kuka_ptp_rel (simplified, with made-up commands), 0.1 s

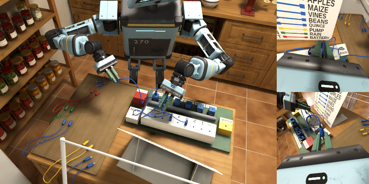R joints 91 70 -58 135 -113 47 27, 488 -183 227, 63 58 -52, 67 -74 0, 13. L joints 95 30 -62 100 -125 64 26, 629 48 187, 59 -48 -64, -62 -78 1, 13. Torso joints 420. Base. Camera 1311 -75 1023, -68 0 -73, 0 100 1

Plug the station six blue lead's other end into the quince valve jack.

R: GRIP(0.0)
L: PTP_REL {A1 -1.19, A2 0.26, A3 -0.27, A4 -0.47, A5 -0.63, A6 -1.30, A7 -0.59}
L: GRIP(0.1)
